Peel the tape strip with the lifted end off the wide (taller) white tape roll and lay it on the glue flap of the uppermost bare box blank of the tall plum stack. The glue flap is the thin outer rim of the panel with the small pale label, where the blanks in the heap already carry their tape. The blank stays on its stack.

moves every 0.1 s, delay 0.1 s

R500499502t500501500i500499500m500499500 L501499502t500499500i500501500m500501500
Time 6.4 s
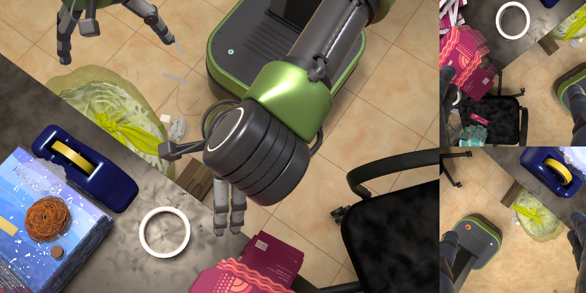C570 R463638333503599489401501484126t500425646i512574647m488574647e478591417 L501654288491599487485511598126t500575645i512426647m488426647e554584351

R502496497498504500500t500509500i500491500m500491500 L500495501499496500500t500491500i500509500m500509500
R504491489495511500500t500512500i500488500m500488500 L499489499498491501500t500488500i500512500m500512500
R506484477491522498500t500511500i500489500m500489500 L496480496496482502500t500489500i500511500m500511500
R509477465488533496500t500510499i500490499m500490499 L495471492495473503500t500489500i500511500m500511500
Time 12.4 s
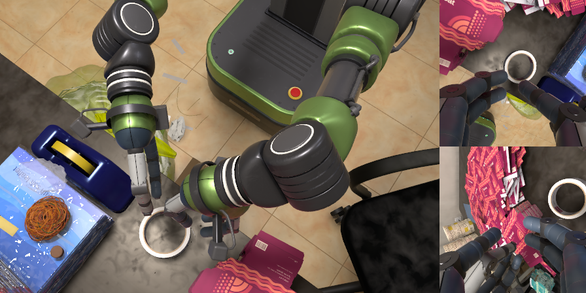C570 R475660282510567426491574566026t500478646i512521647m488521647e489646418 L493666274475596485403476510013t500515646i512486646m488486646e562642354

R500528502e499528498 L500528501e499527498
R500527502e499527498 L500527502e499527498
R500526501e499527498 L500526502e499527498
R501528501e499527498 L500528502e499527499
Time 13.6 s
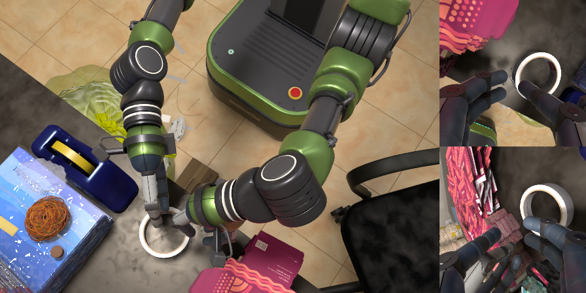C570 R475686282510567426491574566026t500478646i512521647m488521647e489673418 L493691274475596485403476510013t500515646i512486646m488486646e562668354

hold
hold
hold
hold
R503514483 L500509500501500501500
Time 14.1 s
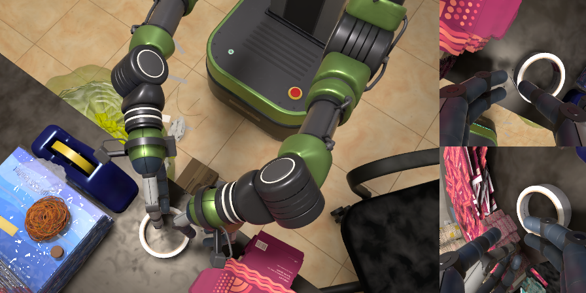C570 R475687282510567426491574566026t500478646i512521647m488521647e489675418 L493692274475596485403476510013t500515646i512486646m488486646e562670353

R505527466 L500517498501501501500
R507535461 L500522498
R505534467 L500521499
R503528480 L499517501
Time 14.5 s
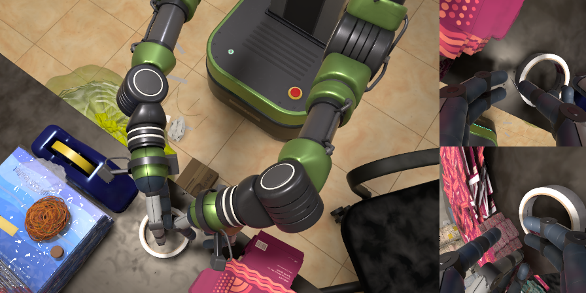C570 R476695272511567426491574566026t500478646i512521647m488521647e488665408 L493697273474596486404476511013t500515646i512486646m488486646e562670354

R501521490 L499514503
R500516497 L499511503
R499511500 L500508502
R500507502 L500506502
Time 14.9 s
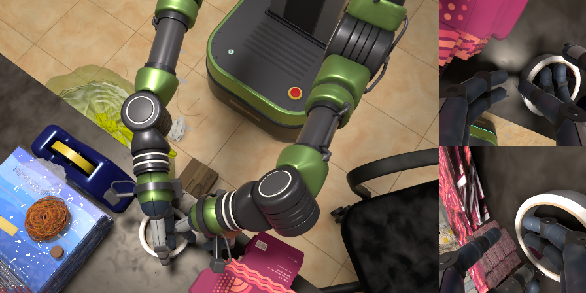C570 R477702268510567426491574566026t500478646i512521647m488521647e488658403 L493702273474596486404476511013t500515646i512486646m488486646e563671355

L501504502
L502503503
L503503504t500501500
L505502505
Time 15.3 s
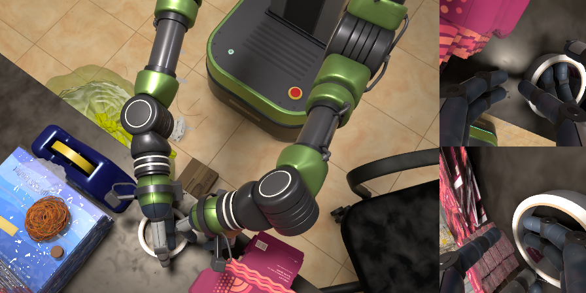C570 R477703267510567427491574567026t500478646i512521647m488520646e487656402 L493703274474596486404475511013t500515646i512486646m488486646e563672355

Rm500501500 L505502506
Ri500501500 L506502507
Rm500502500 L505502509
L505501511
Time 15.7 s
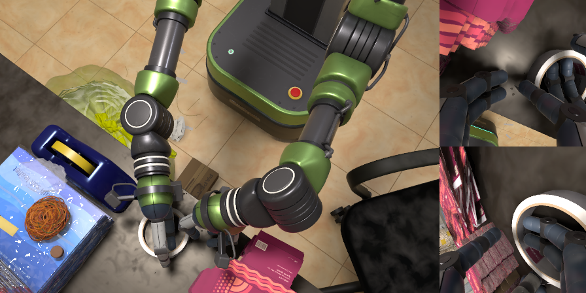C570 R477703267510568427491574567026t500478646i512521646m488520646e487656402 L495704276474596486404475511013t500516646i512486646m488486646e564674357

R500502504 L504500513
Rm500502501 L503500514
L501499512
L501496509
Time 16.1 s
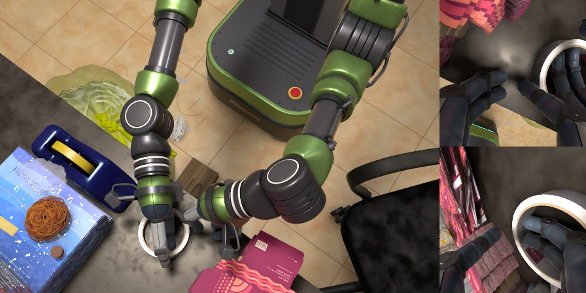C570 R477703267510568427491573567026t500478646i512521646m488521646e487656402 L496704279474595486404475511013t500516646i512486646m488486646e566677360

L501492506
Ri500501501m500502501 L500487506
L497485507
L494487510
